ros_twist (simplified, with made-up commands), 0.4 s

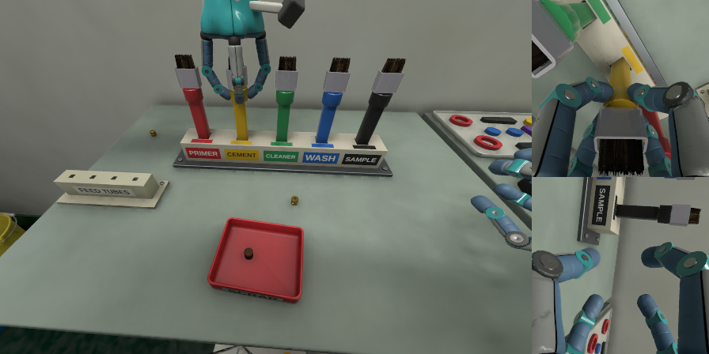R 358 -216 109, 78 56 -27, 56 -46 69, 49, tips 0 -31 123, 32 0 123, 0 32 123, -31 0 123. L 454 128 140, 0 1 -100, -94 -35 -1, 20, tips 0 17 122, 17 0 122, 0 -17 123, -17 0 122. Base. Head 12 46. Camera 155 17 269, 68 15 -72, 22 -98 0

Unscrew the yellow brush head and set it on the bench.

right_twist: {linear: {x: 0.000, y: 0.000, z: 0.000}, angular: {x: 0.00, y: 0.00, z: 0.00}}
right_gripper: {position: 0.049}
right_thumb: {thumb_x: 0.000, thumb_y: 0.000, thumb_z: 0.000}
right_index: {index_x: 0.000, index_y: 0.000, index_z: 0.000}
right_middle: {middle_x: 0.000, middle_y: 0.000, middle_z: 0.000}
right_ring: {ring_x: 0.000, ring_y: 0.000, ring_z: 0.000}
left_twist: {linear: {x: 0.000, y: 0.002, z: 0.003}, angular: {x: -0.02, y: -0.01, z: 2.09}}
left_gripper: {position: 0.006}
left_thumb: {thumb_x: 0.000, thumb_y: 0.000, thumb_z: 0.000}
left_index: {index_x: 0.000, index_y: 0.000, index_z: 0.000}
left_middle: {middle_x: 0.000, middle_y: 0.000, middle_z: 0.000}
left_ring: {ring_x: 0.000, ring_y: 0.000, ring_z: 0.000}
cmd_vel: {linear: {x: 0.000, y: 0.000}, angular: {z: 0.000}}
head: {pan: 0.00, tilt: 0.00}
